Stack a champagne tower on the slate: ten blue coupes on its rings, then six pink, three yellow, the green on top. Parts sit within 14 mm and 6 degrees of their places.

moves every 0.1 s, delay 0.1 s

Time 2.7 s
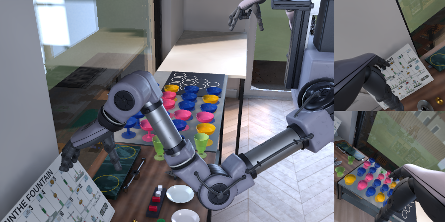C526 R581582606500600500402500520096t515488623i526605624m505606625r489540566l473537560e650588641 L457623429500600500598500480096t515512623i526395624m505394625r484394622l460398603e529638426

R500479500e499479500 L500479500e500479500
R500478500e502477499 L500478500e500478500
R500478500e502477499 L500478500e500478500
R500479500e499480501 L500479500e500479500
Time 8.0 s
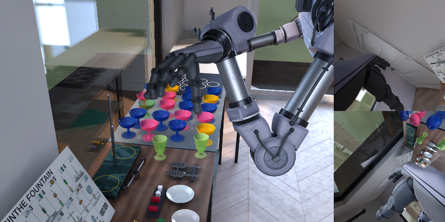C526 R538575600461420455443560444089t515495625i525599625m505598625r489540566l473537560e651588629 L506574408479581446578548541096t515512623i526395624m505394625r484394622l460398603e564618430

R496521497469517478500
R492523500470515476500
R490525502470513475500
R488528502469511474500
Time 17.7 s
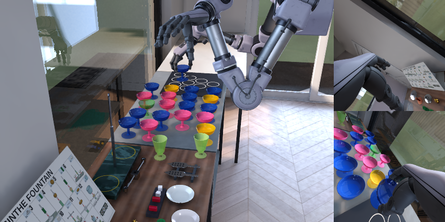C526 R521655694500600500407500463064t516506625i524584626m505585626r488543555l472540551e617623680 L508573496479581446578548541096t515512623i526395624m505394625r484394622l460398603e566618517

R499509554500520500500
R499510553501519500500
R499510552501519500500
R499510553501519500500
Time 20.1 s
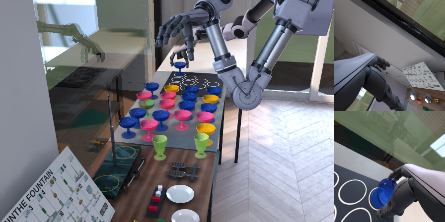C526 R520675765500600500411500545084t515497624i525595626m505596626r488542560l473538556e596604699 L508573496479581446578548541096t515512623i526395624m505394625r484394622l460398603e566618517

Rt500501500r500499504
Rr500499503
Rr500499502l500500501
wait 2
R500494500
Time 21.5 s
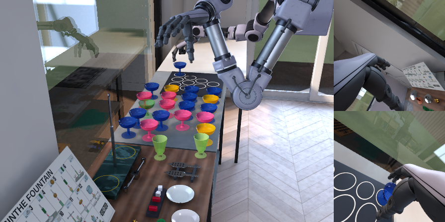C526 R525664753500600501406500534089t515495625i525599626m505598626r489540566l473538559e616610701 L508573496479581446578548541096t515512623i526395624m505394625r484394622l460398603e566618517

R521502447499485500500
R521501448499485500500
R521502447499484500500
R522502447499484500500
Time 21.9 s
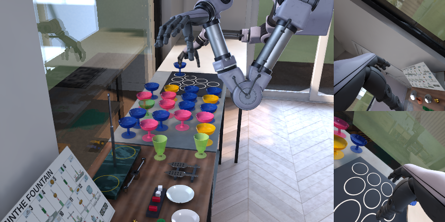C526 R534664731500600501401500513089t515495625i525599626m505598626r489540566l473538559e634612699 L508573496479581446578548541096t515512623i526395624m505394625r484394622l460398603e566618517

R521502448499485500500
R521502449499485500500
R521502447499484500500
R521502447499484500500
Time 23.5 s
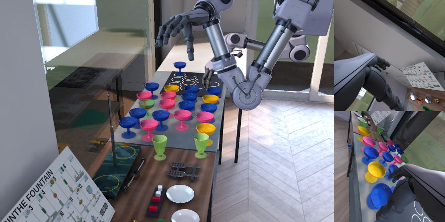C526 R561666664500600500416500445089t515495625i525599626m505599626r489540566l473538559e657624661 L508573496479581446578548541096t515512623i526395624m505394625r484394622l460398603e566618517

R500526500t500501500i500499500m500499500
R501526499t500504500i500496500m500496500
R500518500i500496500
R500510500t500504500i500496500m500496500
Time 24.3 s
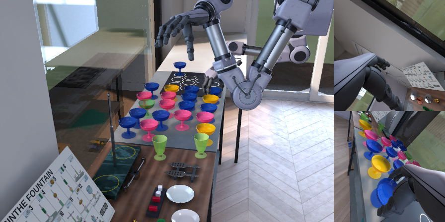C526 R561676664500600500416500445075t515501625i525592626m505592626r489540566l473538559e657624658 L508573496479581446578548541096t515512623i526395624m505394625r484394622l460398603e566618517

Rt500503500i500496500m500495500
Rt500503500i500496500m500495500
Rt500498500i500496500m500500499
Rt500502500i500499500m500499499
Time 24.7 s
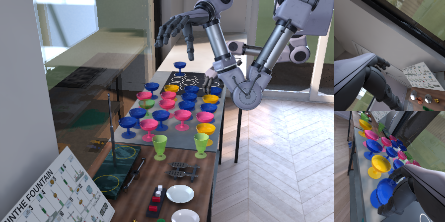C526 R561676664500600500416500445069t515504625i524587626m505587626r489540566l473538559e657624658 L508573496479581446578548541096t515512623i526395624m505394625r484394622l460398603e566618517

R500498500t500509500i500498500m500497499r500500498l500500498
R500490500t500516500i500496500m500493499r500500497
R500480500i500495500l500500497
R500470500t501514500i499492500m500490499r500500497
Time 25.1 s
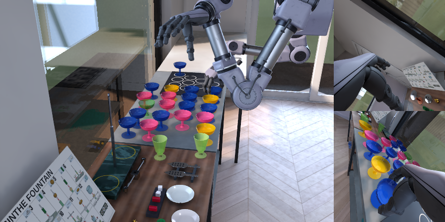C526 R561674664500600500416500445066t515506625i524587625m505587625r489540565l473538558e657624659 L508573496479581446578548541096t515512623i526395624m505394625r484394622l460398603e566618517

R500465500r500500497l500500498
R500475500l500500498
Rr500500497l500500498
hold
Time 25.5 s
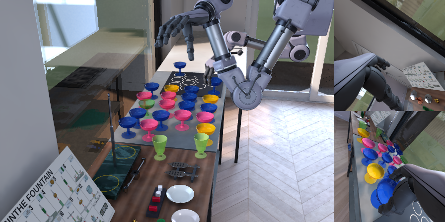C526 R561662664500600500416500445065t515506625i524586625m505586625r489540561l473538555e658623663 L508573496479581446578548541096t515512623i526395624m505394625r484394622l460398603e566618517

Rr500501497l500501498
R499500503
R496501514500502500500
R493502528500505500500r500501498l500501498
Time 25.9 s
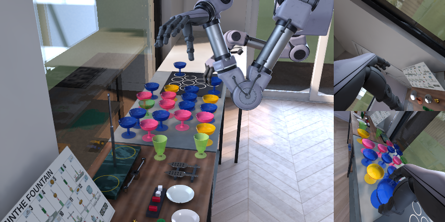C526 R561662664500600500416500445065t515506625i524586625m505586625r488541558l473538553e658623663 L508573496479581446578548541096t515512623i526395624m505394625r484394622l460398603e566618517

R489502542500507500500
R487503549500508500500
R485503554500508500500
R485504556500508500500
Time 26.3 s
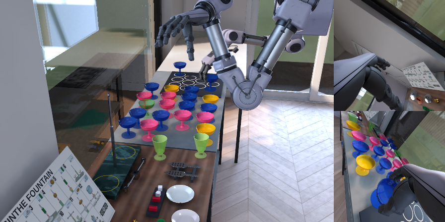C526 R557663680501600500412501453065t515506625i524586625m505586625r488542556l472539551e657617683 L508573496479581446578548541096t515512623i526395624m505394625r484394622l460398603e566618517

R485503555500508501500
R485504554500509501500
R485504555500509500500
R486504553501508500500
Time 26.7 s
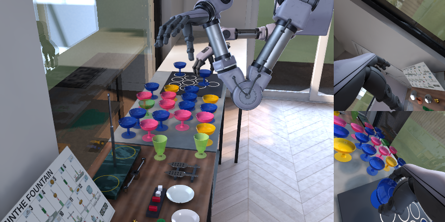C526 R550665706500600499406500465065t515506625i524586625m505586625r488542556l472539551e649605703 L508573496479581446578548541096t515512623i526395624m505394625r484394622l460398603e566618517

R486503554501508500500
R486504555501508500500
R485503554501508501500
R485504552501508501500
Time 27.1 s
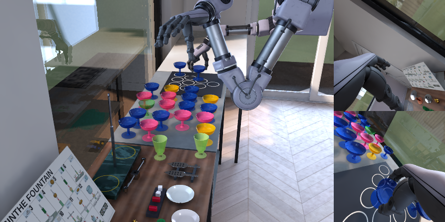C526 R545666726501600499403501475065t515506625i524586625m505586625r488542556l472539551e642603708 L508573496479581446578548541096t515512623i526395624m505394625r484394622l460398603e566618517

R486505548501507500500
R488506540500505500500
R490511530500503500500
R491515521t500510500i500495500m500493499r500501500l500501500
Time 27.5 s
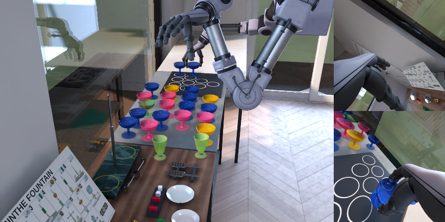C526 R539668746500600499401500485065t515506625i524586625m505586625r488542556l472539551e629603709 L508573496479581446578548541096t515512623i526395624m505394625r484394622l460398603e566618517

R494515509t500503500i500498500m500498500
R497512503t500499500i500501500m500501500r500499500l500499500
R499507501r500499500l500499500
R499502501i500501500m500501500
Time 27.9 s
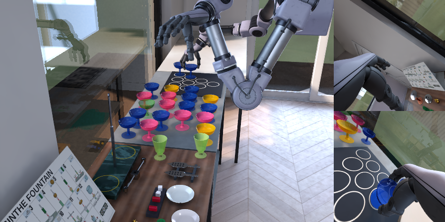C526 R536674751500600499401500486067t515505624i524587625m505587625r488543556l472540551e619605707 L508573496479581446578548541096t515512623i526395624m505394625r484394622l460398603e566618517

Rt500499500i500501500m500501500
Rt500498500i500503500m500503500
Rt500493500i501508500m500508500r500499503l500499502
Rt500493500r500499505l500499505
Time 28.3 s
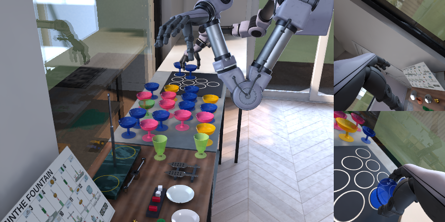C526 R536675752500600499401500486071t515503624i524589625m505589625r488542556l472539551e619605707 L508573496479581446578548541096t515512623i526395624m505394625r484394622l460398603e566618517

Rt500496500r500498506l500498505
Rr500499506l500499505
Rt500501500r500500505l500500504
hold
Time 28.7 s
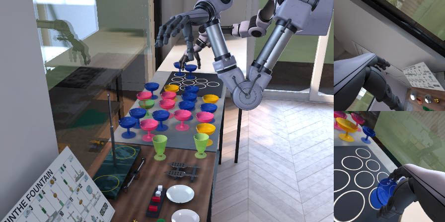C526 R536675752500600500401500486084t515497624i525596625m505596625r489540562l473537557e619605707 L508573496479581446578548541096t515512623i526395624m505394625r484394622l460398603e566618517

Rr500500502
hold
hold
R500493500
R500485499
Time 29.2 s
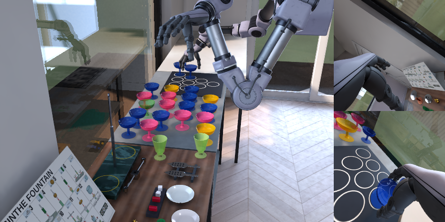C526 R536675752500600499401500486083t515498624i525596625m505596625r489540566l473538559e619605707 L508573496479581446578548541096t515512623i526395624m505394625r484394622l460398603e566618517

R498476498
R495473494t500498500i500502500m500502500
R484480480500499500500t500497500i500503500m500503500
R473492466500497500500m500502500
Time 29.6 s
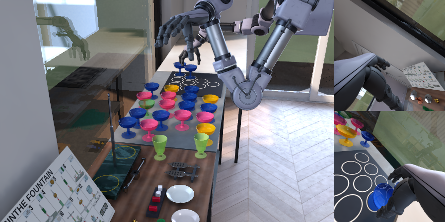C526 R535666751500600500401500486084t515497624i525596625m505596625r489540566l473538559e623603709 L508573496479581446578548541096t515512623i526395624m505394625r484394622l460398603e566618517

R466500456500497500500
R465501455500497500500
R464501455500497500500
R463501454500496500500
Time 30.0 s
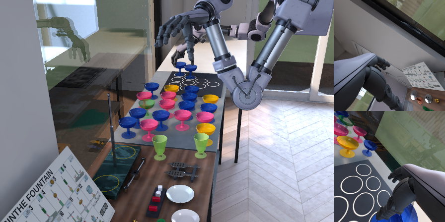C526 R523664735500600500402500482089t515495624i525599625m505598625r489540566l473538559e616610701 L508573496479581446578548541096t515512623i526395624m505394625r484394622l460398603e566618517

R464500455500496500500
R464501455500497500500
R464501454500497500500
R465502454500497500500
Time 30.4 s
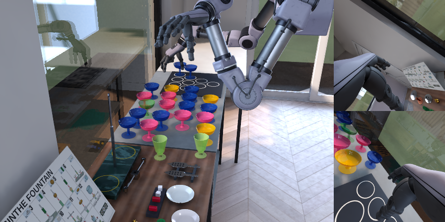C526 R508664716500600500403500477089t515495624i525599625m505598625r489540566l473538559e602616687 L508573496479581446578548541096t515512623i526395624m505394625r484394622l460398603e566618518

R465501455500497500500
R464501454500497500500
R466501458500497500500
R469502461500497500500
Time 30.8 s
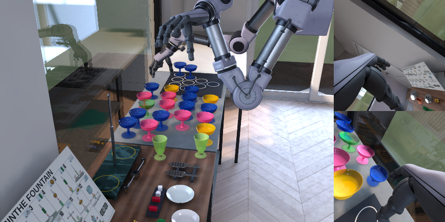C526 R491665695500600500404500472089t515495624i525599625m505598625r489540566l473538559e585615669 L508573496479581446578548541096t515512623i526395624m505394625r484394622l460398603e566618518

R476501469501497500500
R483500478
R491500488500499501500
hold
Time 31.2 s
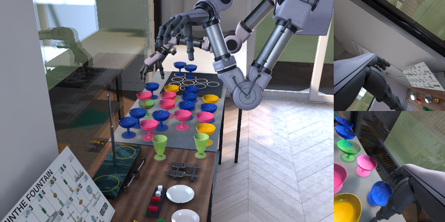C526 R482666684501600500405501469089t515495624i525599625m505598625r489540566l473538559e578612662 L508573496479581446578548541096t515512623i526395624m505394625r484394622l460398603e566618517

hold
hold
R500514500
R501527500t500502500i500498500m500498500
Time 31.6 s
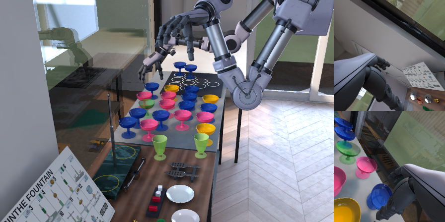C526 R481665683500600500405500469089t515495624i525599625m505598625r489540566l473538559e578612662 L508573496479581446578548541096t515512623i526395624m505394625r484394622l460398603e566618517

R501527499t500505500i500495500m500495500
R500518500500500500500m500495500
R500509501t500504500i500495500m500495500
R500503501t500504500i500495500m500495500
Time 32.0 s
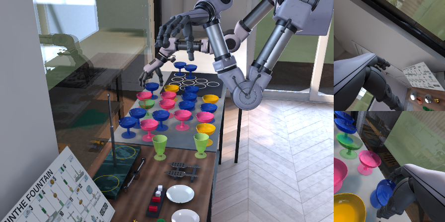C526 R481675683500600500405500469080t515499625i525594625m505594625r489540566l473538559e576611662 L508573496479581446578548541096t515512623i526395624m505394625r484394622l460398603e566618517

R500500500t500504500i500495500m500495500
Rt500504500i500495500m500495500
Rt500504500i500495500m500495500
Rt500499500i500495500m500495500
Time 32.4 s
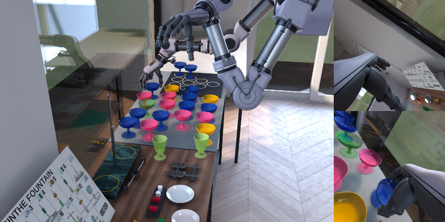C526 R482676683500600500405500469071t515503625i524589625m505589625r489540566l473538559e576611662 L508573496479581446578548541096t515512623i526395624m505394625r484394622l460398603e566618517

Rt500504500i500499500m500499500
Rt500511500i500498500m500497499r500500498l500500498
Rt501518500i500496500m500496499r500500497
R500498500t501515500i500494500m500494499l500500497
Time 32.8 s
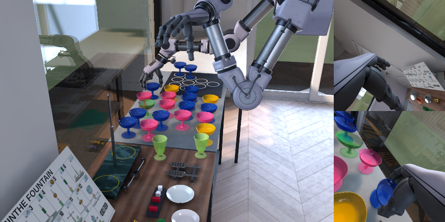C526 R482676683500600500405500469068t515504624i524587625m505587625r489540566l473538559e576611662 L508573496479581446578548541096t515512623i526395624m505394625r484394622l460398603e566618517

R500490500t501515500i499490500m500490499r500500497
R500480500r500500497l500500498
R500470501l500500498
R500465501m500491499r500500497l500500498
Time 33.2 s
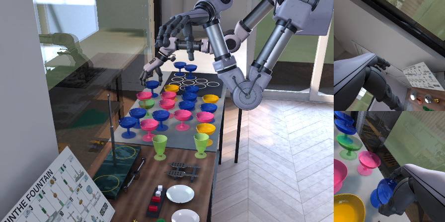C526 R482672683500600500405500469066t515506624i524587625m505587625r489540562l473538556e577612662 L508573496479581446578548541096t515512623i526395624m505394625r484394622l460398603e566618517

R500476500
R500491499i499492500r500501497l500501498
R500499499
hold
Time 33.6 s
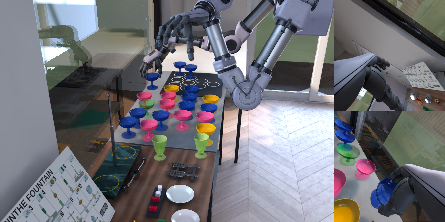C526 R482662683500600500405500469066t515506624i524587625m505587625r488541558l473538553e578613662 L508573496479581446578548541096t515512623i526395624m505394625r484394622l460398603e566618517

Rr500501499l500501498
hold
R504501507500503500500
R510502520500509500500r500501499l500501499
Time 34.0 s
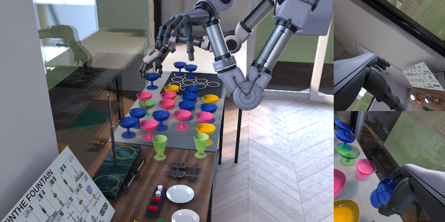C526 R482662683500600500405500469066t515506624i524587625m505587625r488542557l472540551e578612662 L508573496479581446578548541096t515512623i526395624m505394625r484394622l460398603e566618517

R518504534500515500500
R524505544500518500500
R527505550500519500500
R528505552500520500500
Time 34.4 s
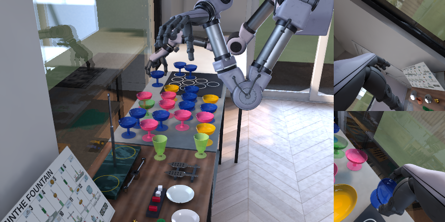C526 R491664700500600500400500494066t515506624i524587625m505587625r488543556l472540550e588617670 L508573496479581446578548541096t515512623i526395624m505394625r484394622l460398603e566618517

R528505552500520500500
R528506551500520500500
R528505552501520500500
R528506553501520500500
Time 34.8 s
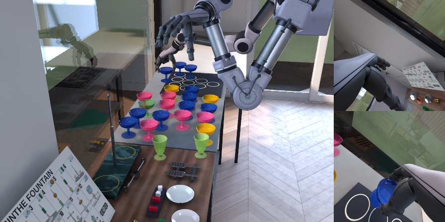C526 R501666719500600499402500519066t515506624i524587625m505587625r488543556l472540550e596618678 L508573496479581446578548541096t515512623i526395624m505394625r484394622l460398603e566618517

R526506549500518500500
R524506544500516500500
R520509536500511500500
R515513525
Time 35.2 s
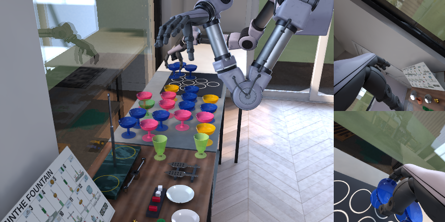C526 R512668739500600499410500543066t515506624i524587625m505587625r488543556l472540550e604616687 L508573496479581446578548541096t515512623i526395624m505394625r484394622l460398603e566618517

R511516516501501500500t500507500i500496500m500496500
R506514508t499500500i500499500m500499500
R503510503t500499500i500501500m500501500
hold
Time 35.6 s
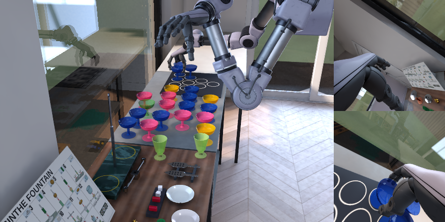C526 R516674745500600500411500545068t515504624i524587625m505587625r488543556l472540550e605615690 L508573496479581446578548541096t515512623i526395624m505394625r484394622l460398603e566618517

Rt501500500i500501500m500501500
Ri500501500m500501500
Rt500496500i501506500m500506500
Rt500492500i501509500m500507500r500498505l500499504
Rt500493500i501506500r500499505
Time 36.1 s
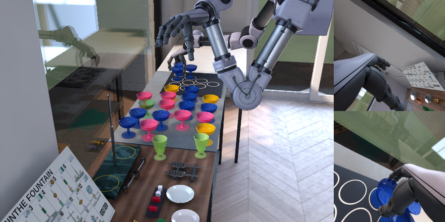C526 R516675745500600500411500545075t515502624i525592625m505592625r488542556l472540551e605615690 L508573496479581446578548541096t515512623i526395624m505394625r484394622l460398603e566618517

Rt500497500r500500506l500499504
Rt500501500r500499506l500499504
Rl500499504
Rr500499503l500499504
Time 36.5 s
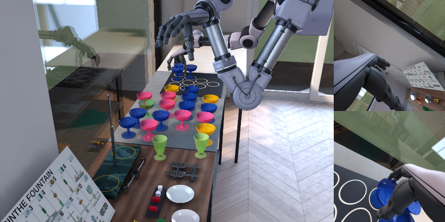C526 R516675745500600500411500545084t515497624i525596625m505596625r489541564l473539556e605615690 L508573496479581446578548541096t515512623i526395624m505394625r484394622l460398603e566618517

hold
Rl500499501
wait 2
R500493500
R500485500
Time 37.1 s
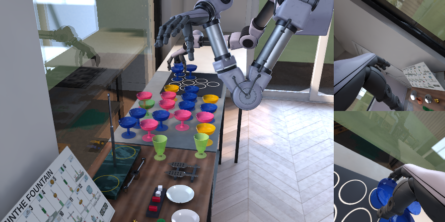C526 R516675745500600500411500545083t515498624i525596625m505596625r489540566l473537559e605615690 L508573496479581446578548541096t515512623i526395624m505394625r484394622l460398603e566618517

R501476498
R502473492500499500500t500499500i500501500m500502500
R505480475500493499500t500497500i500502500m500503500
R509493458499486499500i500502500
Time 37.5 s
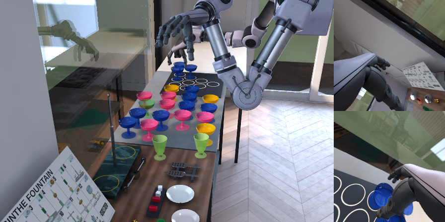C526 R517665743500600501410499543084t515497624i525597625m505597625r489540566l473537559e609615692 L508573496479581446578548541096t515512623i526395624m505394625r484394622l460398603e566618517

R512500446499482500500
R513501443499481500500
R513502442499481500500
R513502442499481500500
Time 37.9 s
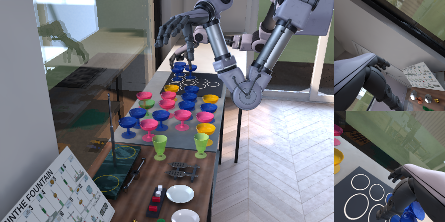C526 R521664721500600500402500520089t515495624i525598625m505598625r489540566l473537559e619619687 L508573496479581446578548541096t515512623i526395624m505394625r484394622l460398603e566618517

R513502443499481500500
R512502444499481500500
R512502443500481499500
R513502442500481499500
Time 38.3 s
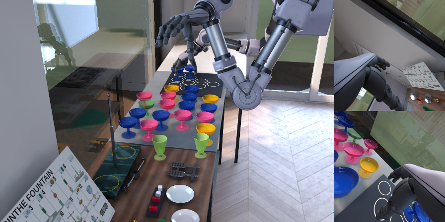C526 R527665697500600500400500493089t515495624i525598625m505598625r489540566l473537559e627624677 L508573496479581446578548541096t515512623i526395624m505394625r484394622l460398603e566618517

R512503445499482500500
R511503450499482500500
R508502460499485500500
R506501471499488500500
